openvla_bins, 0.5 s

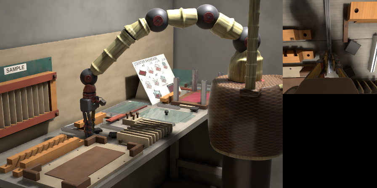R -247 190 1976, 0 97 24, 51 -21 84, 13. Base. Camera 1556, -1 -97 -25

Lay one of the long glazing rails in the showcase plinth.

150 66 141 128 128 128 0 128 128 128
